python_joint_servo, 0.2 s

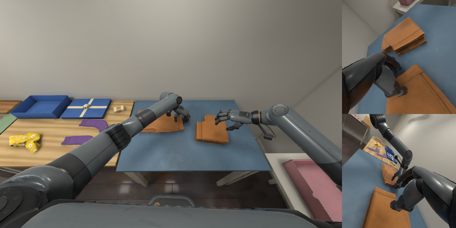R joints -3 65 -3 113 113 -56 -60, 484 -264 953, 14 34 -93, 36 86 37, 54, tips 16 12 123, 27 82 125, 6 82 124, -16 83 121. L joints 51 10 -47 56 68 -62 -48, 611 -51 815, -1 7 -100, -11 99 7, 52, tips 17 -13 123, 27 -81 124, 6 -81 125, -16 -81 121. Torso joints 710. Base. Head 2 50. Camera 127 3 1460, 64 2 -77, 3 -100 0
right.servo_j([-0.054, 1.141, -0.053, 1.968, 1.969, -0.983, -1.045])
right.gripper.move(0.054)
right.move_thumb(0.016, 0.012, 0.123)
right.move_index(0.027, 0.082, 0.125)
right.move_middle(0.006, 0.082, 0.124)
right.move_ring(-0.016, 0.083, 0.121)
left.servo_j([0.889, 0.173, -0.819, 0.970, 1.180, -1.083, -0.834])
left.gripper.move(0.052)
left.move_thumb(0.017, -0.013, 0.123)
left.move_index(0.027, -0.081, 0.124)
left.move_middle(0.006, -0.081, 0.125)
left.move_ring(-0.016, -0.081, 0.121)
torso.move(0.710)
base.move(0.000, 0.000, 0.000)
head.move(0.034, 0.872)

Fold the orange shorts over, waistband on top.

right.move_thumb(0.016, 0.011, 0.123)
left.servo_j([0.889, 0.166, -0.821, 0.954, 1.181, -1.076, -0.844])
